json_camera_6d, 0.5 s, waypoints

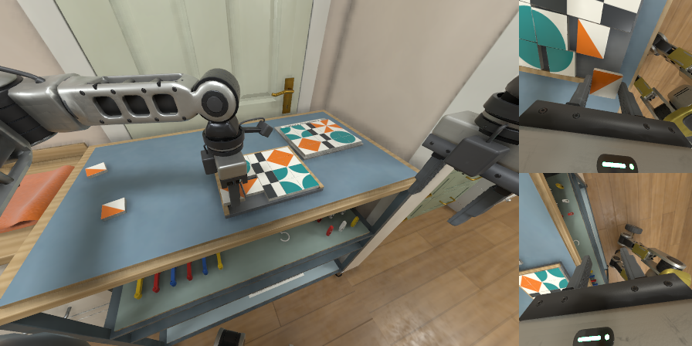R 278 44 270, 0 74 67, 33 63 -70, 52. L -62 42 392, -1 74 67, 34 63 -70, 47. Base. Head 10 42. Camera 367, 0 -74 -67
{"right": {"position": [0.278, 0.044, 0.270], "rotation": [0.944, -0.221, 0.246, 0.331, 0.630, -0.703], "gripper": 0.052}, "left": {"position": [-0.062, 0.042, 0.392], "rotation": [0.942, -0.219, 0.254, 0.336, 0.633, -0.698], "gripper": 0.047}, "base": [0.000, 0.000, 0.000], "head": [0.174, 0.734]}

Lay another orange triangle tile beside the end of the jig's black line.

{"right": {"position": [0.278, 0.044, 0.270], "rotation": [0.944, -0.220, 0.247, 0.331, 0.630, -0.702], "gripper": 0.052}, "left": {"position": [0.000, 0.053, 0.394], "rotation": [0.942, -0.224, 0.250, 0.335, 0.632, -0.699], "gripper": 0.042}, "base": [0.000, 0.000, -0.001], "head": [0.174, 0.734]}
